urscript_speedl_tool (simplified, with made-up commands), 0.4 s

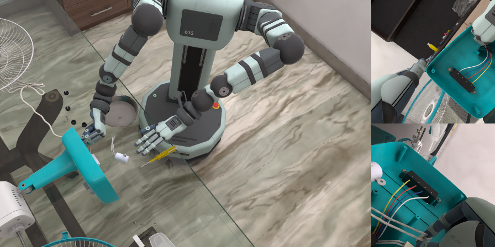R -232 981 484, -71 30 -64, 64 -13 -76, 0, tips 13 32 104, 14 46 106, 5 38 52, -8 37 46. L 6 935 471, -32 91 -28, 71 42 56, 24, tips 47 -87 62, 23 -122 80, 4 -124 91, -15 -121 82. Camera 1133, 9 86 51, 99 -11 0

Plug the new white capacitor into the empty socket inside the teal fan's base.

right: speedl(in_tool([0.004, -0.002, 0.018, 0.00, 0.00, 0.00]), a=5)
right: rq_move(255)
right: set_thumb([0.000, 0.000, 0.000])
right: set_index([0.000, 0.000, 0.000])
right: set_middle([0.000, 0.000, 0.000])
right: set_ring([0.000, 0.000, 0.000])
left: speedl(in_tool([0.102, -0.182, 0.092, 0.01, 0.08, 0.19]), a=5)
left: rq_move(177)
left: set_thumb([0.000, 0.000, 0.000])
left: set_index([0.000, 0.000, 0.000])
left: set_middle([0.000, 0.000, 0.000])
left: set_ring([0.000, 0.000, 0.000])
